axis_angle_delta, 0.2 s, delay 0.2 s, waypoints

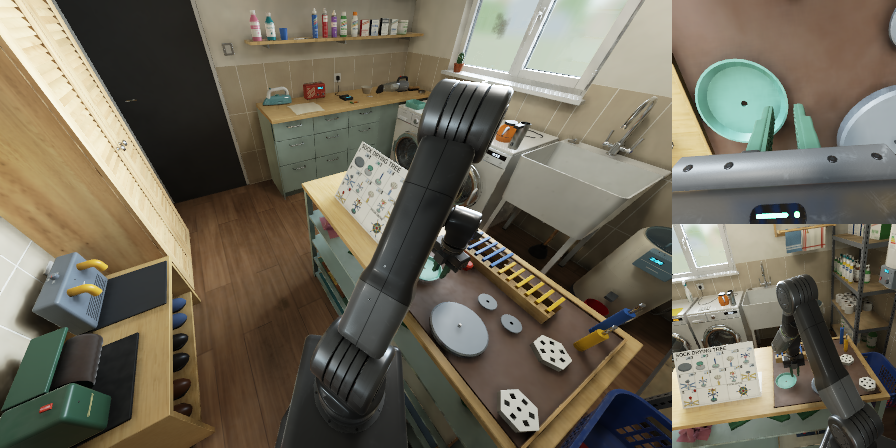R 429 -273 59, 0 0 -100, -81 -58 0, 22. Base. Camera -86 10 712, 73 10 -68, 13 -99 0

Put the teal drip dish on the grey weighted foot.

position: 0.0 -0.2 -0.2; rotation: -0.34 -0.02 0.94 1.0
base: 0.0 0.0 0.0
